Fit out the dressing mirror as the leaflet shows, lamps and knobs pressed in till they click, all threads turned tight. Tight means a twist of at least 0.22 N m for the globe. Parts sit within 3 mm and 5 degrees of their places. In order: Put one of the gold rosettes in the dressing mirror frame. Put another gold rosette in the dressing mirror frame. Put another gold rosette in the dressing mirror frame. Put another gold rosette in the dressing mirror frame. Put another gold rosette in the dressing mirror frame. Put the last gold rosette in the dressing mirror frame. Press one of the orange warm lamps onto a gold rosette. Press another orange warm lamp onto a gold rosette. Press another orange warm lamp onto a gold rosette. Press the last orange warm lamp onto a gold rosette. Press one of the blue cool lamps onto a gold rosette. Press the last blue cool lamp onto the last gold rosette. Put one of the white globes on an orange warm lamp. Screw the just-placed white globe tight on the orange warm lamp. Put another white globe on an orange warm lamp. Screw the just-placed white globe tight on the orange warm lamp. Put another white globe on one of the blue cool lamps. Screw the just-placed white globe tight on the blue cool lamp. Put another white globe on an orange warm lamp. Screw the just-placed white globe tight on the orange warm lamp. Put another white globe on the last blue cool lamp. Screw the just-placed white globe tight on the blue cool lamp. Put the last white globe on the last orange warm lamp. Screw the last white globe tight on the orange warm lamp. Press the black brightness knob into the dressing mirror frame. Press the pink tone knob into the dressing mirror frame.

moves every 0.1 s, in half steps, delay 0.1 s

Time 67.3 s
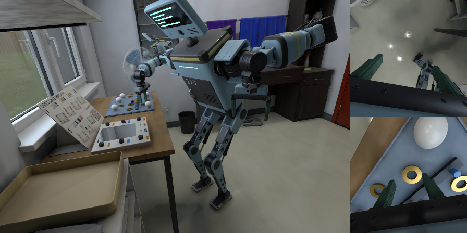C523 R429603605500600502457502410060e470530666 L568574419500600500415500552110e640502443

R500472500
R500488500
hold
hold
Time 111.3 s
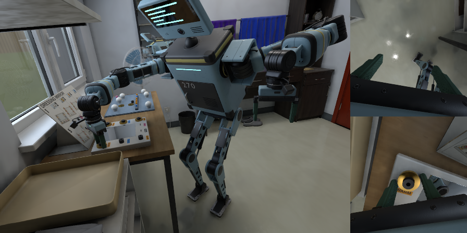C523 R401604443501600500429500570060e418539517 L586574408500600500406500534110e652501446

hold
R500498500
R500490500
R500474500
R501464513
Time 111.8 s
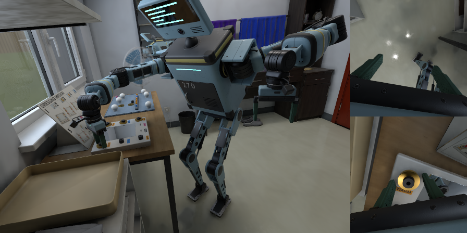C523 R401603443501600500429500570060e418539517 L586574408500600500406500534110e652501446

R499464536
R496470565500502500500
R498478591
R501486608500504500500
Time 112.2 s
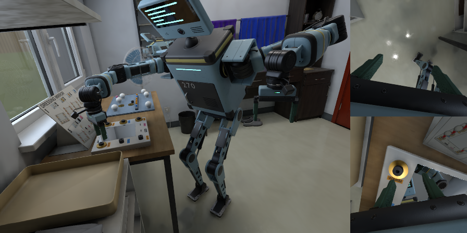C523 R401596453500600500429500571060e413534526 L586574408500600500406500534110e652501446

R500490612500504500500
R499494614500504500500
R499498614501506498500
R501500615501506498500
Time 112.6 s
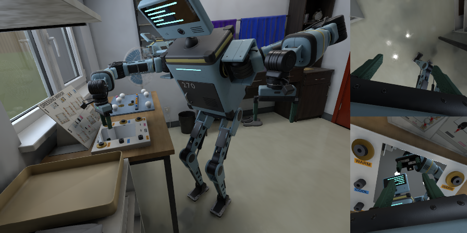C523 R401594477500600500431500573060e405533551 L586574408500600500406500534110e652501446

R501500615503504499500
R500498612503504499500e511490607
R500498612501506498500
R499498614500506500500
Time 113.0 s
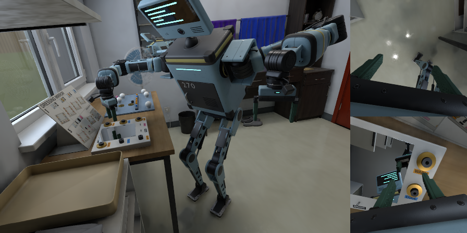C523 R400594501500600500434500575060e405532574 L586574408500600500406500534110e652501446

R499500614500504500500
R500498612502504501500
R499498614503506499500
R500498612
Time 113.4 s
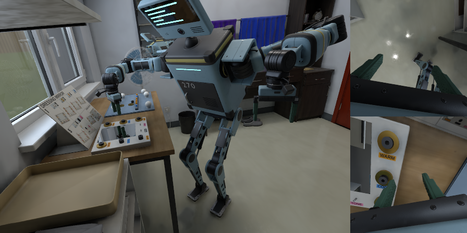C523 R400594529500600500438500578060e415531604 L586574408500600500406500534110e652501446

R501500615501504498500
R499500614500506500500
R500498612502506501500
R500498612503504499500e579502572
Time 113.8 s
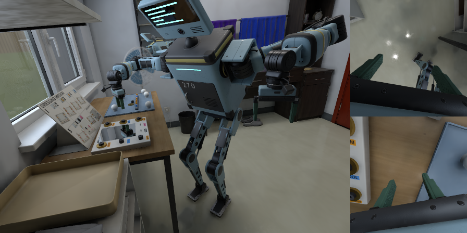C523 R400594550500600500440500580060e427531619 L586574408500600500406500534110e652501446

R500498612503504499500e584506568
R500498612500506500500e585504556
R499498614500506500500e584500548
R500500612503504499500e579500540
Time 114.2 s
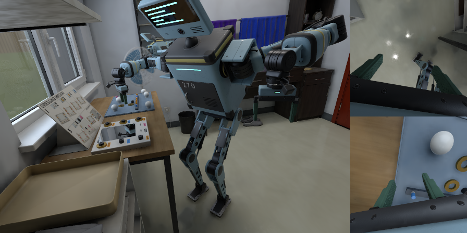C523 R400594574500600500443501582060e445531634 L586574408500600500406500534110e652501446

R500498612503504499500e573496531
R500500612503504499500e571500527
R501500608500504500500
R500502592
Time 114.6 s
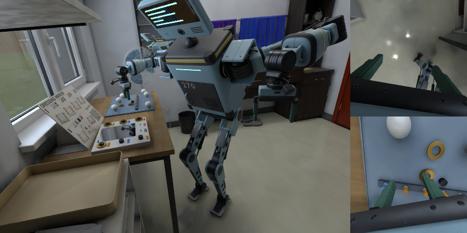C523 R400594598501600500446500584060e461531641 L586574408500600500406500534110e652502446

R500504570502502501500
R500504542
hold
hold
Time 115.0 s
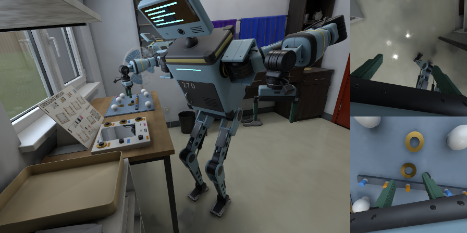C523 R400595611500600500447500585060e469530644 L586574408500600500406500534110e652501446

hold
R500500500
R500504500
R500518500
R503536499e494510498
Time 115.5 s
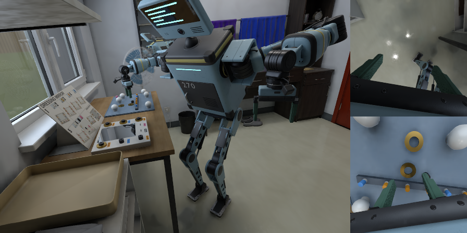C523 R400595611500600500447500585060e469530644 L586574408500600500406500534110e652501446

R503552499e494514498
R502560501498500499500e494516498
R502552501
R500534500500500500500
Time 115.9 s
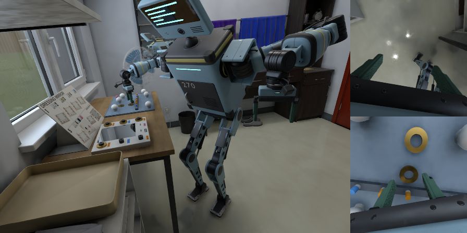C523 R400605611501600500447500585060e468533643 L586574408500600500406500534110e652501446

R500524500
R502518501
R500510500
R500504500
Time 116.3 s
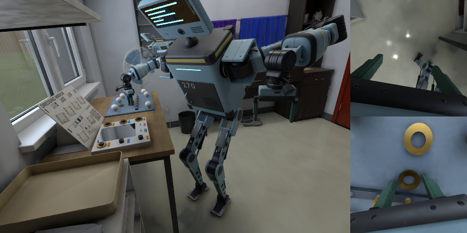C523 R401612611501600500447500585060e466533643 L586574408500600500406500534110e652501446

hold
R500500500500500500478
hold
hold
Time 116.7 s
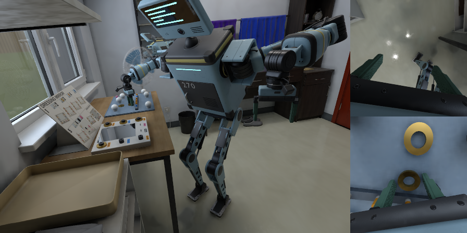C523 R400612611501600500447500585051e466533643 L586574408500600500406500534110e652501446

hold
hold
hold
R499480497500498500500
R500456490500496500500
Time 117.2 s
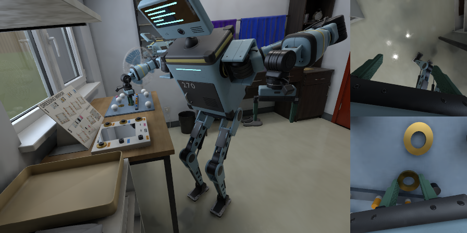C523 R400612611501600500447500585044e466533643 L586574408500600500406500534110e652501446

R501440467500494500500e502494501
R503436439500492500500e491498499
R504448413500488500500e471500492
R507464398500482500500
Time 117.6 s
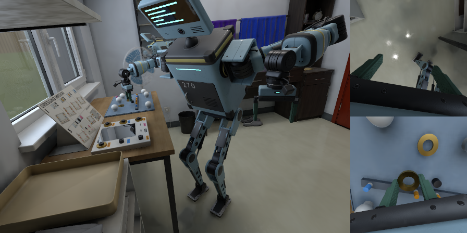C523 R401599602500600500442500582044e466532643 L586574408500600500406500534110e652501446

R511478393498480499500
R512488391498480499500
R513496390498478499500
R514500388498478499500
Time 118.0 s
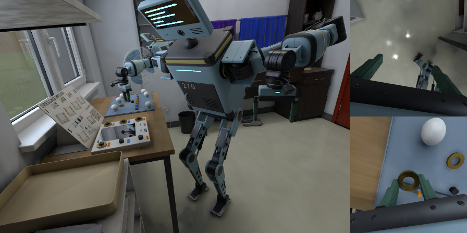C523 R404594579500600500431500572044e454531639 L586574408500600500406500534110e652502447

R518500389498478499500
R521502393500480500500
R522502391499480502500
R523502389497478501500
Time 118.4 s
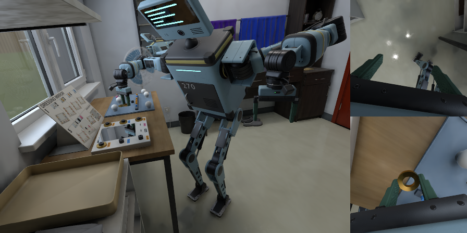C523 R408594556500600501420500560044e437531628 L586574408500600500406500534110e652502447

R524500391498478499500e421500421
R528500393498478499500e424498413
R529502391498478499500e429496405
R531502395498480499500e438498399
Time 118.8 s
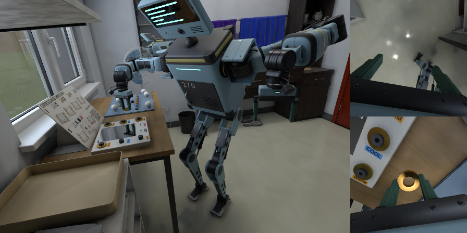C523 R414594532500600500411500546044e420531611 L586574408500600500406500534110e652501446

R534500395498480499500e446498392
R537500394498478499500e454500391
R536500396500478500500e462502389
R537500397500480500500e472502386
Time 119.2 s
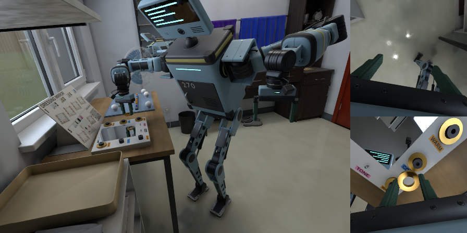C523 R421594510500600500405500531044e408531588 L586574408500600500406500534110e652501446

R540500396498480499500e481496387
R543500396498478499500
R545500400498478499500
R547502401497478501500
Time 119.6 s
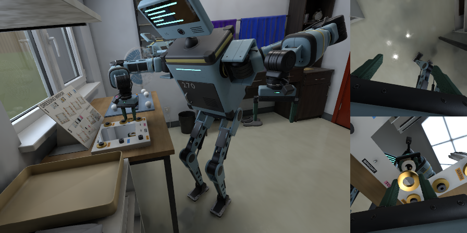C523 R431594485501600501401501514044e405531556 L586574408500600500406500534110e652501446

R547504401497480501500
R549504400500480500500
R549506405500484500500e530502397
R546510413498490499500e532502411
